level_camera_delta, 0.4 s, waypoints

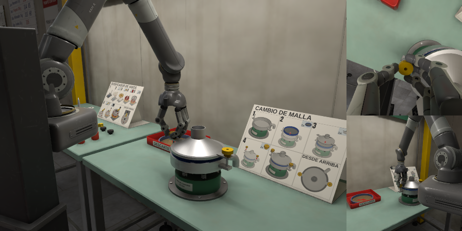R -8 351 1076, 0 100 0, 92 0 -39, 32, tips 0 -25 175, 30 10 173, 0 30 178, -30 11 174. Base. Camera 542, 0 25 97, 100 2 0

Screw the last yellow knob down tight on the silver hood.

R504499499500574500485t500525490i500500500m500476493r500500500 B500500500
